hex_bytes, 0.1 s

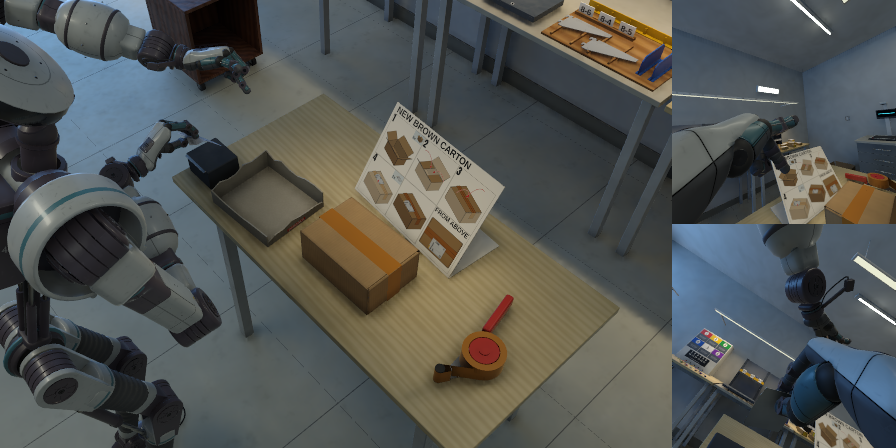R -441 1293 1466, 65 47 60, 35 -88 31, 0, tips 21 47 153, 30 62 154, 6 66 154. L -266 1108 1433, 63 65 -44, -77 59 -23, 0, tips 81 -107 104, 24 -71 157, 9 -54 93. Base. Camera 1483, -1 75 66, 100 1 0

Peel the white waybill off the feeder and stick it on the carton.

7288837DE7EA8797CEFFF800800800800800800800800800800800800800800800FFF800800800800800800800800800800800800
